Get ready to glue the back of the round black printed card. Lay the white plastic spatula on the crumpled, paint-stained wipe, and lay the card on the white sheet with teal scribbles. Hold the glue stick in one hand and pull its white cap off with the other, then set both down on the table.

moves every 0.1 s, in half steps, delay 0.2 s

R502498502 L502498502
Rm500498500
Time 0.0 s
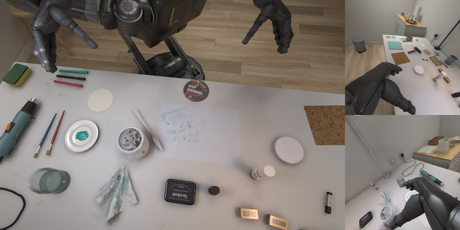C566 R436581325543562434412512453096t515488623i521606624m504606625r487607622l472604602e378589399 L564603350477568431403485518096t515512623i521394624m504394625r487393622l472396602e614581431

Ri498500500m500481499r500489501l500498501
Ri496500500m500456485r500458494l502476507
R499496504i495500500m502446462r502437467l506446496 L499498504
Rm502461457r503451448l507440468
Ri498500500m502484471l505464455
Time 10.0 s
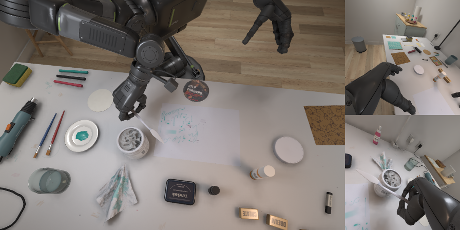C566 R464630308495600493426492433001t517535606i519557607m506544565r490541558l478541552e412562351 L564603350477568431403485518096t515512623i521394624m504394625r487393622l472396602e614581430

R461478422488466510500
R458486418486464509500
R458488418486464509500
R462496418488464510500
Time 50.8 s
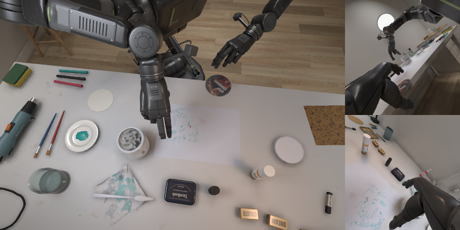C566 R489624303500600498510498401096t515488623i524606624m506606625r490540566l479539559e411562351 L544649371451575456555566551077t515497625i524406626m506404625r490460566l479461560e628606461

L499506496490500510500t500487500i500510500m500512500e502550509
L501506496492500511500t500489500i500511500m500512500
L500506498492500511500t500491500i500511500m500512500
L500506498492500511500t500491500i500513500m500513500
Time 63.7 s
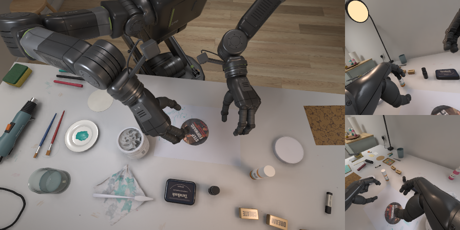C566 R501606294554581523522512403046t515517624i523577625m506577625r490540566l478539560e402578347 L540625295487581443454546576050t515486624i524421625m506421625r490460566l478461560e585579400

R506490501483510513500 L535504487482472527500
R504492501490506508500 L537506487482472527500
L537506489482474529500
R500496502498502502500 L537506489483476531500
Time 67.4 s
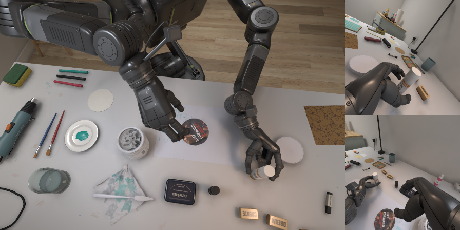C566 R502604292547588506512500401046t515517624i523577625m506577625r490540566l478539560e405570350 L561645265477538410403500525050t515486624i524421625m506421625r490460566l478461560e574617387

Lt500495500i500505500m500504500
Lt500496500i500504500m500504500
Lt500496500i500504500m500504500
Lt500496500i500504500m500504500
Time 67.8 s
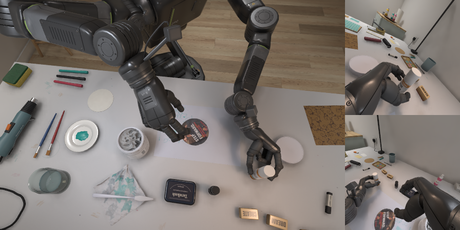C566 R502604292547588506512500401046t515517624i523577625m506577625r490540566l478539560e405570350 L561645264477538410403500525038t515480624i524427625m506426625r490460566l478461560e574617387

Lt500496500i500504500m500504500
Lt500496500i500504500m500504500
Lt500496500i500504500m500504500
Lt500495500i500504500m501504500
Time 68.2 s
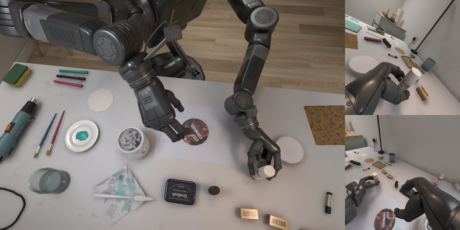C566 R502604292547588506512500401046t515517624i523577625m506577625r490540566l478539560e405570350 L561645264477538410403500525029t515475625i524432625m506431625r490460566l478461560e574617387

Lt500500499i500504500m501504500
Lt500495499i500501500m500501500
Lt501485496i499505498m499505498r500500498l501500498
Lt502475493i499509497m499509496r500500497
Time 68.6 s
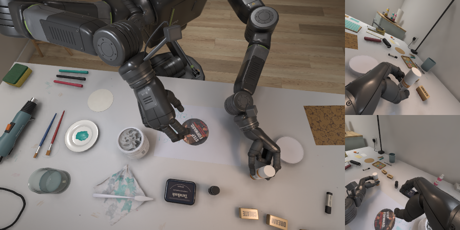C566 R502604292547588506512500401046t515517624i523577625m506577625r490540566l478539560e405570350 L561645264477538410403500525025t515475624i524435625m507434625r490460566l478461560e574617387

Lt503474491i498512496m500512495r500500497l501499497
Lr500500497
Li498513496m499513495r500500497l501500497
Lt502476492r500500497l500500498
Lr500500497l500500498
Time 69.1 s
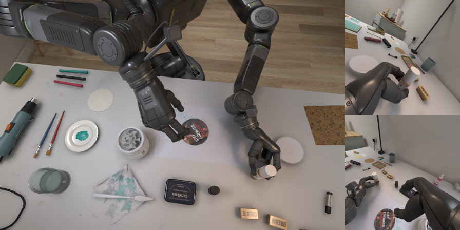C566 R502604292547588506512500401046t515517624i523577625m506577625r490540566l478539560e405570350 L561645264477538410403500525021t515471624i523435625m507433625r490460562l479460556e574617387

L499496504r500500497l500500498
L499492504
L499486504i499512496r500499498l500499498
L498472508
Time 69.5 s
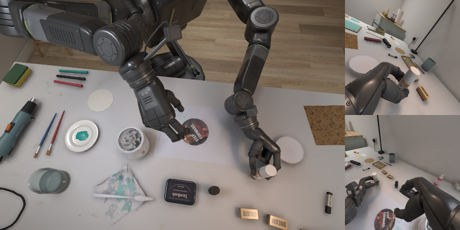C566 R502604292547588506512500401046t515517624i523577625m506577625r490540566l478539560e405570350 L561645265477538410403500525021t515471624i523435625m506434625r490460559l479460553e574617387

L493460513
L485448523r499499499l500499499
L473444533
L459450549500498500500
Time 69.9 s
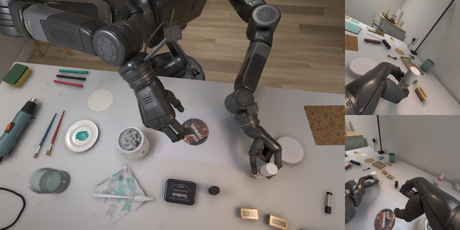C566 R502604292547588506512500401046t515517624i523577625m506577625r490540566l478539560e405570350 L560640266477538410403500525021t515471624i524435625m506434625r490459557l478459552e576613388

L444462560r500498499
R497488505504498499500 L434476570500498500500
R494478509508498500500 L427486575498498500500
R498468518513498499500 L424492580
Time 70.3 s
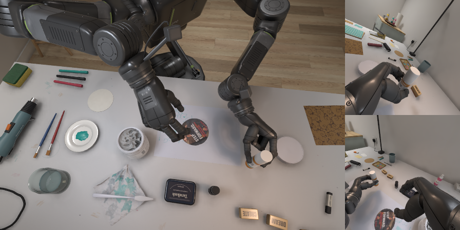C566 R502604292547588506513500401046t515517624i523577625m506577625r490540566l478539560e405570350 L552632275478538410403500524021t515471624i524435625m506434625r490457556l478458551e580608390

R508470528513498499500 L421494582500496500500
R533484540506500499500 L423494582
R556506546496502501500 L422496580500496500500
R568528545489502502500 L427496575
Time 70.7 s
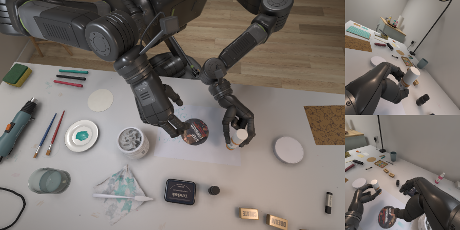C566 R502599296548587513514507401046t515517624i523577625m506577625r490540566l478539560e406568350 L538631289480538410402500522021t515471624i524435625m506434625r490457556l478458551e580606389

R568540537487502501500 L435496568500498502500
R556542524490502500500 L448496552
R544538515 L466496536500498500500
R527526508 L484496519
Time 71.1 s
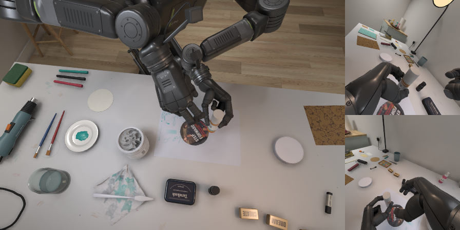C566 R515605303547588507512501401046t515517624i523577625m506577625r490540566l478539560e415559351 L524630303481538409402500521021t515471624i524435625m506434625r490457556l478458551e575605388

R516516503
R507506504
L500498502
hold
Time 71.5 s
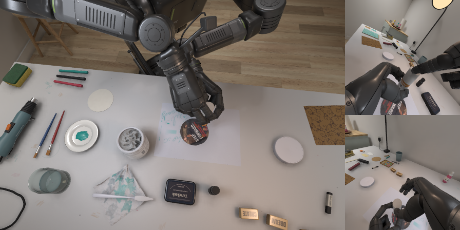C566 R519610304547588506512500401046t515517624i523577625m506577625r490540566l478539560e419557350 L521630306482538409402500520021t515471624i524435625m506434625r490457556l478458551e574605387

R500496502
hold
R500498502
R501504504
R501510504
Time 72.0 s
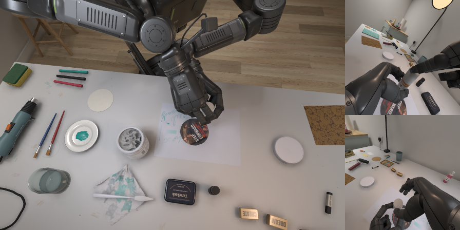C566 R520610304547588506512500401046t515517624i523577625m506577625r490540566l478539560e419557350 L521630306482538409402500520021t515471624i524435625m506434625r490457556l478458551e574605387

R501518504
R501522506
R501526506
R501522506
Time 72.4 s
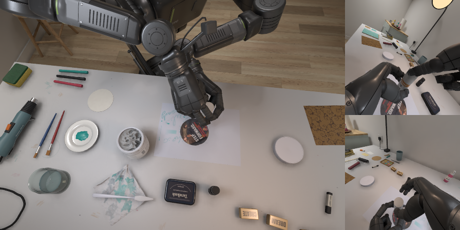C566 R520614305547588506512500401046t515517624i523577625m506577625r490540566l478539560e419557349 L521630306482538409402500520021t515471624i524435625m506434625r490457556l478458551e574605387

R501516504
R502508502
hold
hold
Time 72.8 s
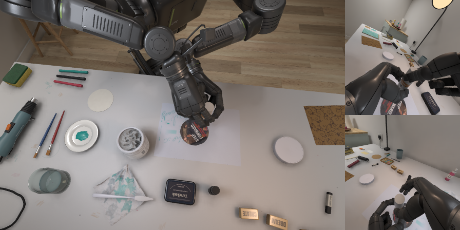C566 R520618305547588506512500401046t515517624i523577625m506577625r490540566l478539560e420558349 L521630306482538409402500520021t515471624i524435625m506434625r490457556l478458551e574605387

hold
Rt500505500i500495500m500495500
hold
Rt500505500i500495500m500495500
Rt500504500i500495500m500495500
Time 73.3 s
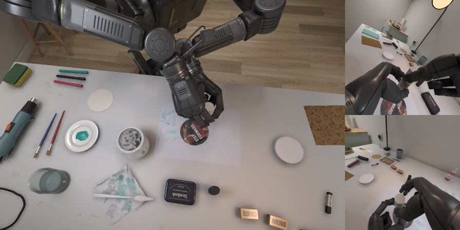C566 R520618305547588506512500401039t515520624i523573625m506573625r490540566l478539560e420558348 L521630306482538409402500520021t515471624i524435625m506434625r490457556l478458551e574605387

Rt500504500i500495500m500495500
Rt500504500i500495500m500495500
Rt500499500i500495500m500495500
Ri500495500m500495500 Lt501476492
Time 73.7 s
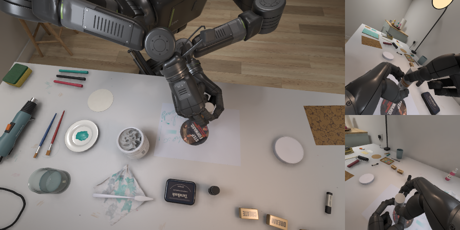C566 R520618305547588506512500401029t515524625i523567626m506567625r490540566l478539560e420558348 L521630306482538409402500520021t515471624i524435625m506434625r490457556l478458551e574605387

Ri500494500m500495500
Ri500499500m500495500
Rt500501500m500495500
Rt500509499i500496499m500498499r500500499l501500499
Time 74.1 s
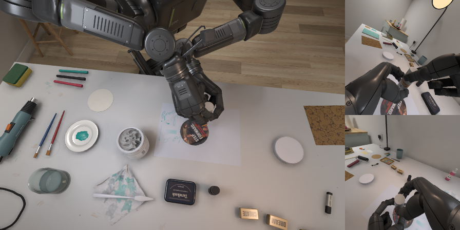C566 R520618305547588506512500401027t515521625i524563626m506562626r490540566l478539560e420558348 L521630306482538409402500520021t514471624i524435625m506434625r490457556l478458551e574605387

Rt501516497i499492498m500496497r500500497l501500497
Rt501513497i499494498
Rt501514497i499493498m500495498r500500497l501500497
Rr500500497l501501497
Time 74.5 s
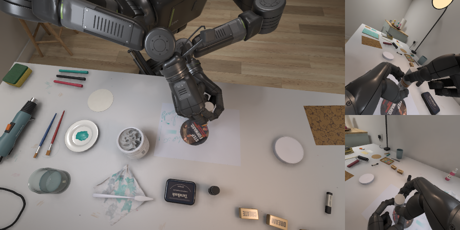C566 R520618305547588506512500401024t515523624i524562626m506562625r490540564l479539558e420558348 L521630306482538409402500520021t514471624i524435625m506434625r490457556l478458551e574605387

Rm499494498r500500497
Rt502514497i499492498r500500497l500500498
Rt502515497r500500497l500500498
Rt502517496i498491497m500493497l500500498 Lt503475491i498513496m500514494
Rt502521494i498489496m500492496r500501498l500501498
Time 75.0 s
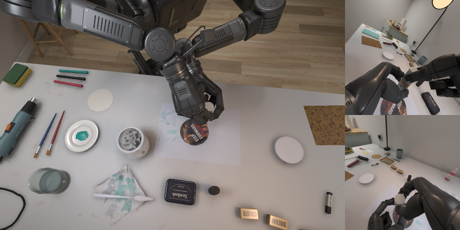C566 R520618305547588506512500401023t515523624i524562626m506561625r490540560l479539554e420558348 L521630306482538409402500520021t514471624i524435625m506434625r490457556l478458551e574605387

R501494504t503522494i498488496m500491496 L500498502t503474491
R501490504t503523494i498487496m500490496r500501499l500501499 L500502502
R502486502t503524494r499501499l500501499 L502506502
R502484502t503525492i497486495m500488495 L501510504t502474490
R502482502t504527491i497484494m499486494r500501499l500501499 L502512502
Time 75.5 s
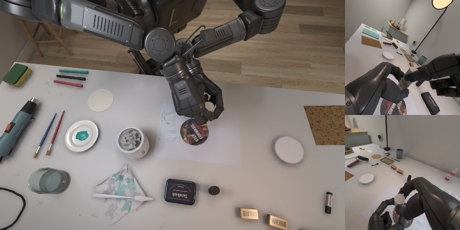C566 R520618305547588506512500401023t514524624i524562626m506561625r490541557l478541552e420557349 L521630306482537409402500520021t516471624i524436625m506434625r490457556l478458551e574605387

Rt505529490i497482493m499485493r500501499
R500484502r500502499
Rm500486493
hold
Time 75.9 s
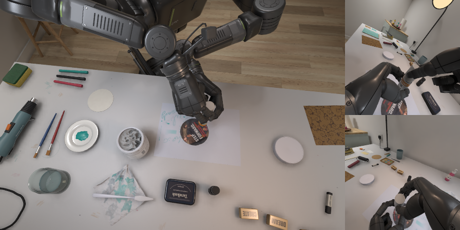C566 R520615305547588505512500401022t515525624i524562626m506561625r490542556l478542551e420557349 L521632306482538409402500520021t516471624i524435625m506434624r490457556l478458551e574606387

hold
Lt500474491
hold
R499500504
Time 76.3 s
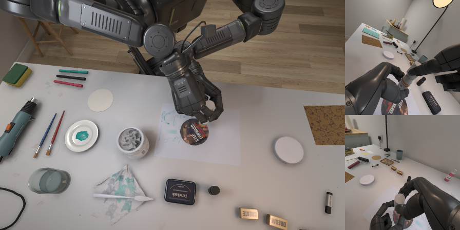C566 R520615305547588506512500401022t515525624i524562626m506561626r490543556l478542551e420557349 L521632306482538409402500520021t516471624i524436625m506434624r490457556l478458551e574606387

hold
hold
R502498502
hold
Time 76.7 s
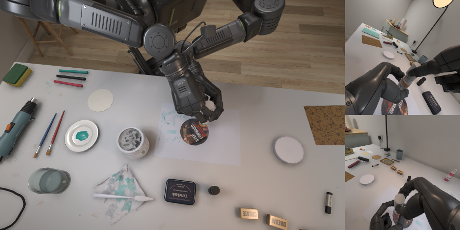C566 R520616305547588506512500401022t515525624i524562626m506561626r490543556l478542551e420557349 L521632306482538409402500520021t514471624i523436625m506434625r490457556l478458551e574606387

hold
R501494504t504526492i497484494m499488494 L499500504t502476492i498511497m500512495
R499490504t504524492 L500504502t501478493i499510497
R497482504t504523493i497485495m499489495 L504512499t501479493m500511496
R493478505t503522494i497486495m500490496 L512514490t501480494i499509497m499510496
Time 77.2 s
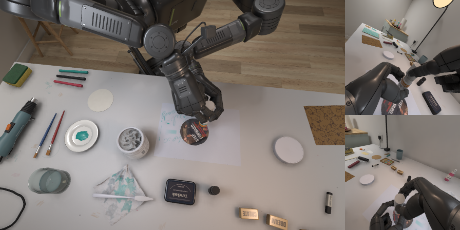C566 R520616305547588506512500401022t515524625i524562626m506561625r490543556l478542551e420557349 L521632306482538409402500520021t515471624i523436625m506434625r490457556l478458551e573606387

R480482508m500491496 L528514475t501481494
R463490513t502521494i498486495 L544506458500502500500
R443502517 L561500441i499508498
R432510520 L570494431500504500500
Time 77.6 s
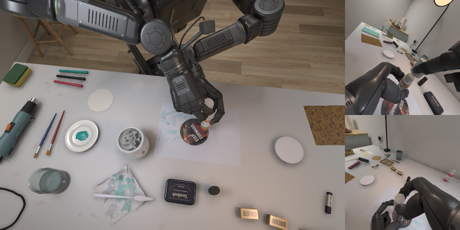C566 R518613306547588506512500401022t516524625i523562626m506560625r490543556l478542551e415559351 L524635303482538409402500520022t514472624i523436625m506434625r490457556l478458551e575608387

R426516523m500492496 L577492426t501482495
R426518523 L577492426500504500500
R428522524500494502500 L577492426500504500500
R430528522500490502500t501520495 L574492428
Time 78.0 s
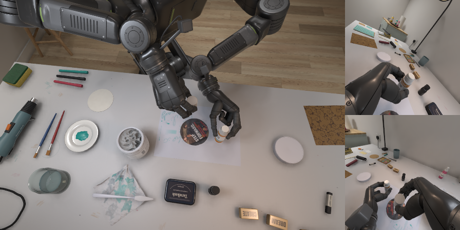C566 R505615309547588506512500401022t516524624i524562626m506560625r490543556l478542551e400571354 L537635289480538410402500522022t514472624i523436625m506434625r490457556l478458551e580608389

R441532520500484502500e440612512 L567496434498502500500
R452534516500480502500e457568530 L557500444498502500500
R456536515500478502500e464520554 L551506453
R451542518500474502500e465496570 L547514459500502502500t502482495m500509497
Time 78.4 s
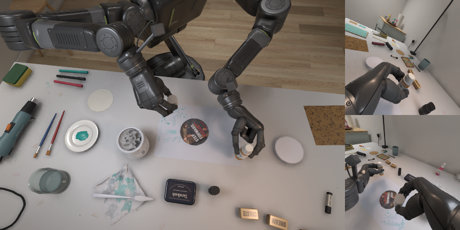C566 R492621312547588509519500402023t515523625i524562626m507560625r490543556l478542551e389590357 L551635275478538410403501524022t514472624i523436625m506434624r490457556l478458551e579610389

R445546519502472500500e470490573 L540524464
R439548518500472500500 L529530471
R441550516500474500500 L518532481
R446552515500476500500 L510526492
